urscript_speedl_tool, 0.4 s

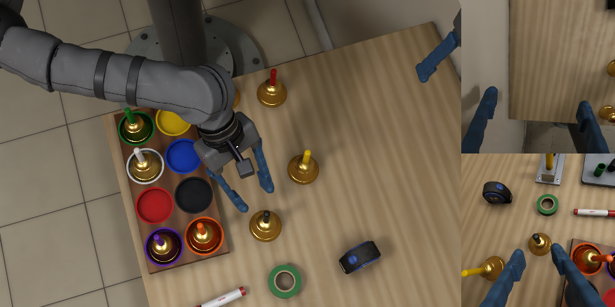R 8 1066 286, 30 87 -40, -80 0 -60, 42. L 367 957 481, 0 100 0, -98 0 -19, 124. Camera 1199, -3 95 32, 100 3 0

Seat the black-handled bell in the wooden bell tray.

speedl(in_tool([0.004, 0.000, 0.128, 0.00, 0.00, 0.00]), a=5) # right
rq_move(169) # right
speedl(in_tool([0.000, 0.000, 0.000, 0.00, 0.00, 0.00]), a=5) # left
rq_move(0) # left
